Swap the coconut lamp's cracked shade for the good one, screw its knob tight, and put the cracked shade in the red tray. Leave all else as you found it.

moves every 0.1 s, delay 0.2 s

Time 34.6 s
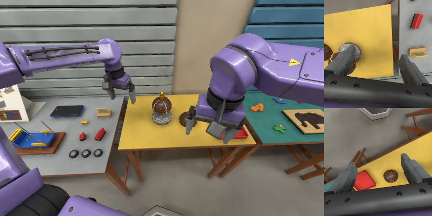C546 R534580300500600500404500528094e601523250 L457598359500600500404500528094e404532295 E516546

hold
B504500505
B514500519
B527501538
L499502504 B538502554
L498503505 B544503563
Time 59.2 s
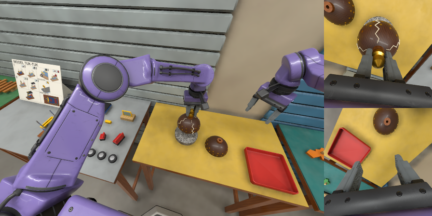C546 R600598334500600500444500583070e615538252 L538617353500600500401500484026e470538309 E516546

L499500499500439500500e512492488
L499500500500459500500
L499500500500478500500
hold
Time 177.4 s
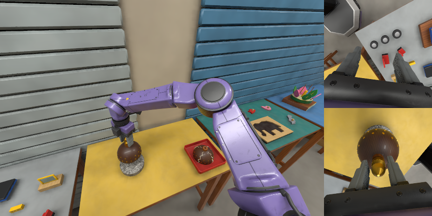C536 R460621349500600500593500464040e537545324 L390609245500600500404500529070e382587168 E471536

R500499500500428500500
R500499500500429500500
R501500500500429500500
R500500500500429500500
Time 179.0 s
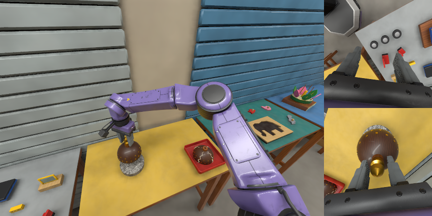C536 R460621349500600500402500519040e539548327 L390609245500600500404500529070e382587168 E471536

hold
hold
R500500500500499500477
hold
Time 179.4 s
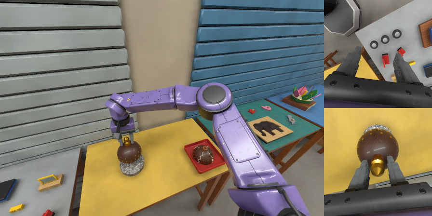C536 R460621349500600500404500473040e539549327 L390609245500600500404500529070e382587168 E471536

R500500500500500500500
hold
R499500499500503500500
R500500500500520500500
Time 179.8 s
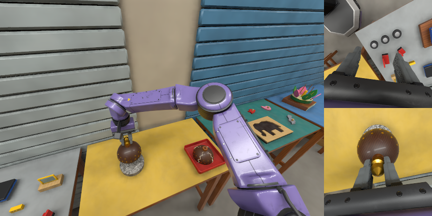C536 R460621349500600500404500472027e539549327 L390609245500600500404500529070e382587168 E471536

R500500500500539500500
R499500500500557500500
R499500499500566500500
R499500499500570500500e498496497
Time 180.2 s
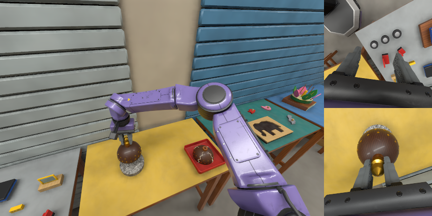C536 R460621349500600500400500507027e539549327 L390609245500600500404500529070e382587168 E471536

R499500500500571500500
R499500500500571500500
R499500500500571500500
R499500500500571501500
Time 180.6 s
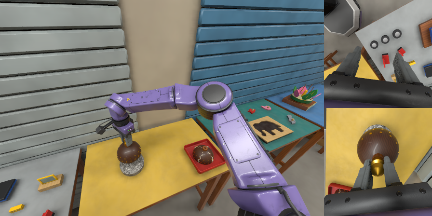C536 R460621349500600500437500578027e538548326 L390609245500600500404500529070e382587168 E471536

R499500500500571501500
R499500500500572501500
R498500500500572501500
R498500500500572501500e497495497
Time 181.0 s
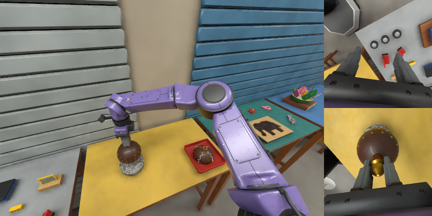C536 R460621349500600500514500599027e538547326 L390609245500600500404500529070e382587168 E471536

R498500501500571501500
R498500501500571501500
R499500501500571501500
R499500501500572501500
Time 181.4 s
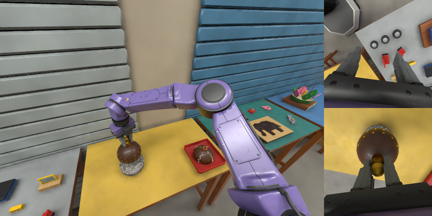C536 R460621349500600500583500556027e537546325 L390609245500600500404500529070e382587168 E471536

R499500501500572501500
R499500501500572501500
R499500501500571501500
R499500501500571501500e497494496
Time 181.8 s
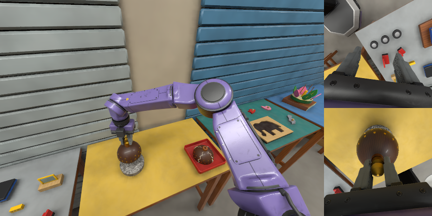C536 R460621349500600500597500476027e537545324 L390609245500600500404500529070e382587168 E471536

R499500501500571501500
R499500501500572501500
R500500501500571500500
R500500501500568500500
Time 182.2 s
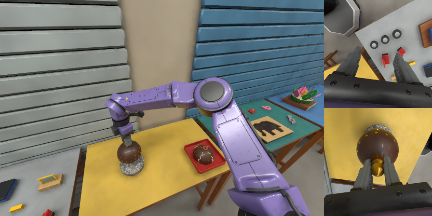C536 R460621349500600500549500413027e536543323 L390609245500600500404500529070e382587168 E471536

R500500501500562500500
R500500500500543500500
R500500500500523500500
hold
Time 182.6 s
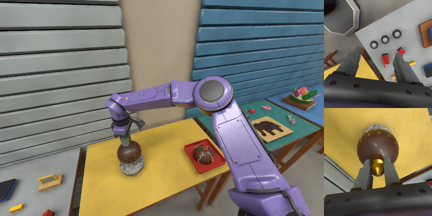C536 R460621349500600500479500402027e536542322 L390609245500600500404500529070e382587168 E471536

hold
hold
hold
R500500500500500500513
hold
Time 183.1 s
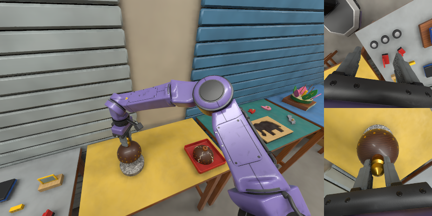C536 R460621349500600500472500404027e536542322 L390609245500600500404500529070e382587168 E471536

hold
hold
R500500500500489500500
R500500500500471500500
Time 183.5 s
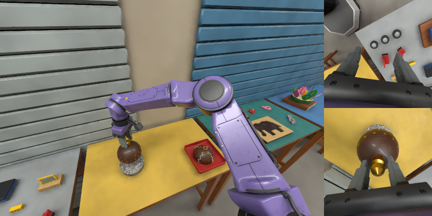C536 R460621349500600500472500404040e536542322 L390609245500600500404500529070e382587168 E471536

R500500500500451500500
R501500500501438500500
R500500500501432500500
R500500500501430500500
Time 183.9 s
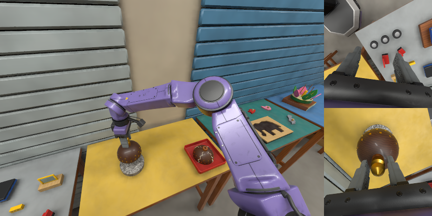C536 R460621349500600500517500401040e536543323 L390609245500600500404500529070e382587168 E471536

R500500500500429500500
R500500500500428500500
R501500500500428500500e501501501
R500500500500429500500
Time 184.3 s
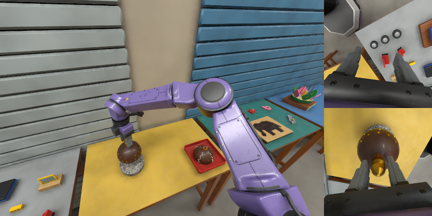C536 R460621349500600500584500445040e537545324 L390609245500600500404500529070e382587168 E471536

R500499500500429500500
R500499500501429500500
R500500500501428500500
R501500500500428500500
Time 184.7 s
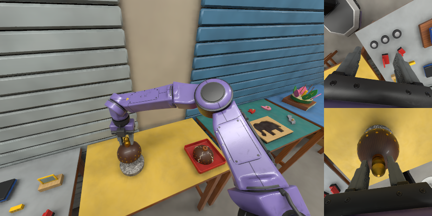C536 R460621349500600500597500525040e537545325 L390609245500600500404500529070e382587168 E471536

R501500500500429500500
R500500500500429500500
R500500500500429500500
R500500500500428500500
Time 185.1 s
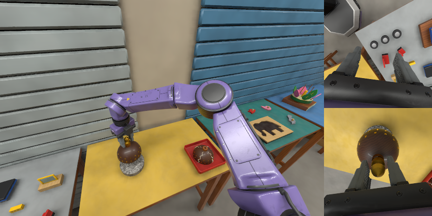C536 R460621349500600500547500588040e538547325 L390609245500600500404500529070e382587168 E471536

R500499500500428500500
R500500500500429500500
R500500500500429500500
R500500500500429500500
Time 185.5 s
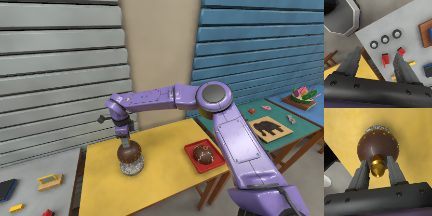C536 R460621349500600500476500597040e539548326 L390609245500600500404500529070e382587168 E471536

R500500500500428500500
R500500500500428500500
R500500500500430500500e500499499
R500500500500434500500
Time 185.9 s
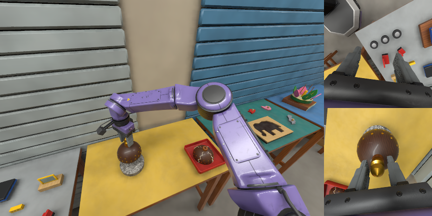C536 R460621349500600500408500539040e539549327 L390609245500600500404500529070e382587168 E471536

R500500500501447500500
R500500500500468500500
R500500500500486500500
hold
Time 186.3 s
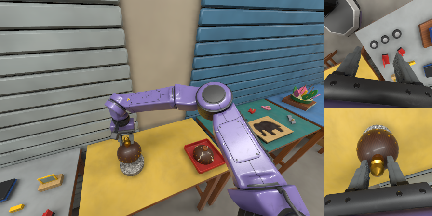C536 R460621349500600500402500479040e539549327 L390609245500600500404500529070e382587168 E471536

R500500500500499500477
hold
hold
hold
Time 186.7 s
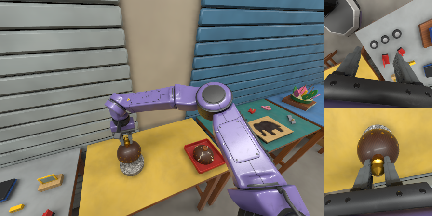C536 R460621349499600500404499472027e539549327 L390609245500600500404500529070e382587168 E471536

R500499500500511500500
R500499500500530500500
R500499500500549500500
R499499500500562500500
R499499500500568500500
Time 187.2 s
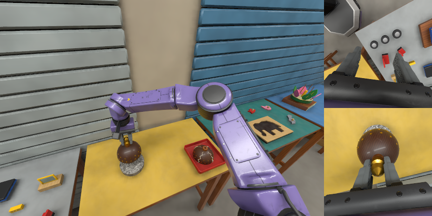C536 R460621349500600500400500490027e539549327 L390609245500600500404500529070e382587168 E471536

R499499500500571500500
R499500500500571500500
R499500500500571500500e498496498
R499500500500571500500
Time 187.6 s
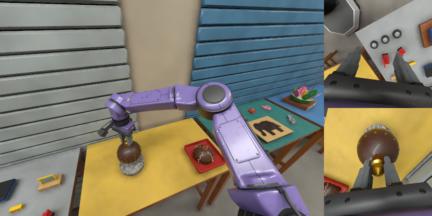C536 R460621349500600500422500563027e539548326 L390609245500600500404500529070e382587168 E471536

R499500500500572501500
R499500500500572501500
R499500500500572501500
R499500500500572501500
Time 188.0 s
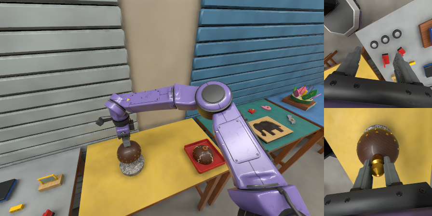C536 R460622349500600500494500600027e538547326 L390609245500600500404500529070e382587168 E471536

R498500501500571501500
R498500501500571501500e497495497
R499500501500571501500
R499500501500572501500
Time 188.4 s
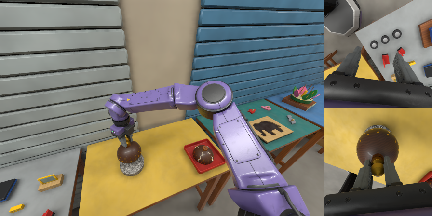C536 R460622349500600500569500572027e538547325 L390609245500600500404500529070e382587168 E471536

R499500501500572501500
R499500501500572501500
R499500501500572501500
R499500501500572501500
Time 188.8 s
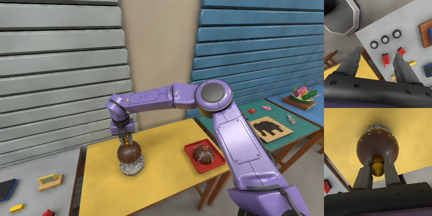C536 R460622349500600500600500497027e537545325 L390609245500600500404500529070e382587168 E471536

R499500501500571501500
R500500501500571501500e497494496
R500500501500571501500
R500500501500570501500
